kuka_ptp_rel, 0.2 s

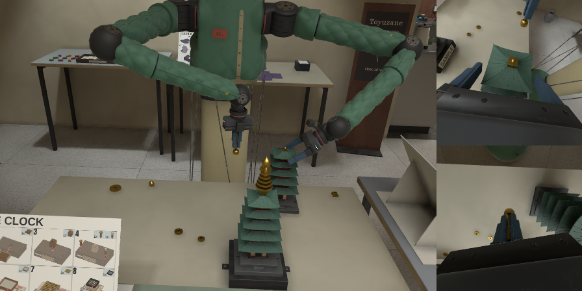R joints 88 21 -117 124 72 -69 -89, 501 46 252, 0 -1 -100, -26 97 -1, 7. L joints 67 73 -104 119 130 -33 -87, 535 256 236, -2 -81 -58, -100 3 0, 110. Torso joints 841. Base. Camera 1816 -12 889, -90 -1 -44, -2 100 3

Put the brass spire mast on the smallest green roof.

R: PTP_REL {A1 1.71, A2 -4.71, A3 2.51, A4 -2.97, A5 4.53, A6 -0.66, A7 -9.95}
R: GRIP(0.0)
L: PTP_REL {A1 0.06, A2 -0.02, A3 -0.05, A4 0.09, A5 -0.15, A6 0.07, A7 0.17}
